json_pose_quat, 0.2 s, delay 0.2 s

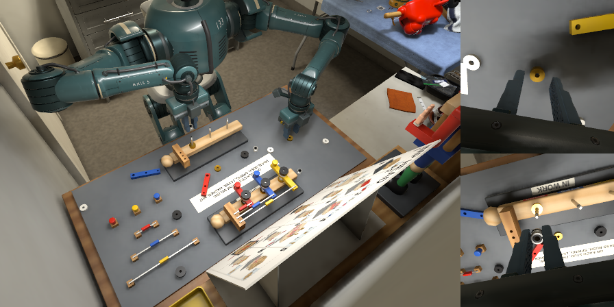R 306 -171 1024, 0 0 -100, 0 100 0, 15. L 435 150 909, 1 1 -100, 1 100 1, 35. Base. Camera 857 -430 1699, -48 36 -80, 58 82 2
{"right": {"position": [0.306, -0.171, 1.024], "rotation": [0.001, -0.002, 1.000, -0.001], "gripper": 0.015}, "left": {"position": [0.435, 0.150, 0.909], "rotation": [0.003, 0.006, 1.000, 0.003], "gripper": 0.035}, "base": [0.000, 0.000, 0.000]}

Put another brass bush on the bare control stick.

{"right": {"position": [0.304, -0.171, 1.013], "gripper": 0.000}, "left": {"position": [0.436, 0.150, 0.901]}}
